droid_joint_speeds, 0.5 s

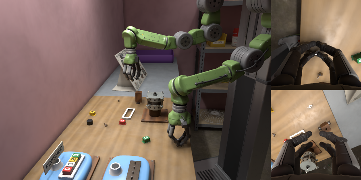R joints 5 -8 73 40 131 133 -91, 529 -237 175, 0 0 -100, -80 -60 0, 19, tips 19 -17 146, 18 18 146, -18 18 147, -18 -18 147. L joints 1 -34 78 37 148 97 -44, 429 219 17, 1 5 -100, 97 -23 -1, 0, tips 18 6 147, 18 -7 147, -18 -9 147, -18 11 147. Torso joints 798. Base. Camera 768 906 563, -20 -91 -37, -97 23 -4

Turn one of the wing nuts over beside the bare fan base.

[0.00, 0.00, 0.00, 0.00, 0.00, 0.00, 0.00, 0.85, 0.000, 0.000, 0.000, 0.000, 0.000, 0.000, 0.000, 0.000, 0.000, 0.000, 0.000, 0.000, -0.06, -0.10, 0.11, 0.07, -0.12, 0.07, 0.02, 1.00, 0.000, 0.002, 0.002, 0.000, -0.004, 0.002, 0.000, -0.004, 0.002, 0.000, 0.004, 0.002, 0.000, 0.000, 0.000, 0.000]
